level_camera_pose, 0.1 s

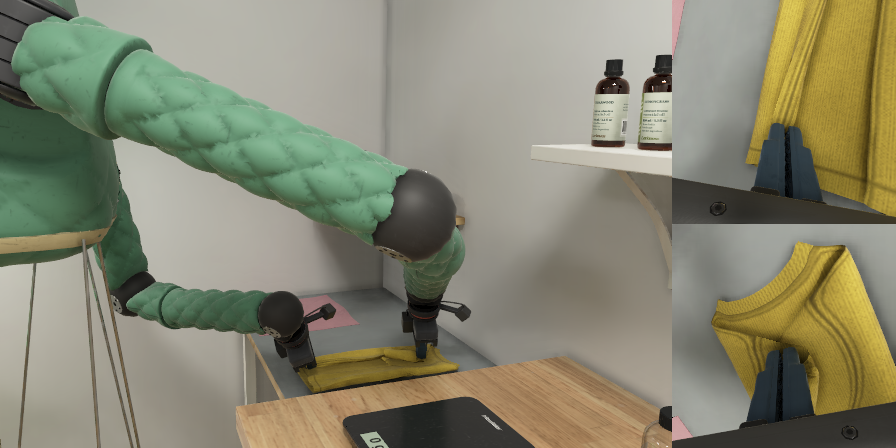R 193 534 1278, 4 91 41, 3 41 -91, 2. L -56 537 1231, 24 74 63, 26 57 -78, 2. Base. Camera 1360, 0 18 98, 100 0 0
R548634570504591541503541409002 L486634558524574563526557422002 B500500500

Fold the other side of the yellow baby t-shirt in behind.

R548633570504591541503541409002 L486634558524574563526557422003
